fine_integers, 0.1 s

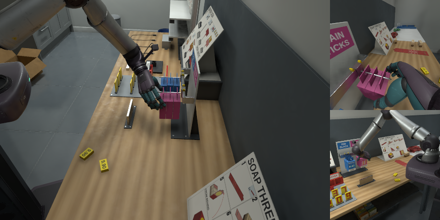R 641 -33 168, 58 -23 -78, -36 -93 1, 86, tips 15 -3 124, 21 97 125, 4 98 125, -13 96 122, -28 97 106. Camera 382 -717 702, 29 72 -63, 94 -34 4
64135,-3308,16820,28013,-5203,9789,8578,1548,-314,12448,2099,9724,12513,420,9805,12534,-1265,9603,12187,-2760,9737,10593

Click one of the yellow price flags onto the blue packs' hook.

62927,-2997,16840,28012,-5204,9788,8415,1468,-284,12462,2101,9617,12509,422,9630,12543,-1258,9678,12177,-2740,9778,10572
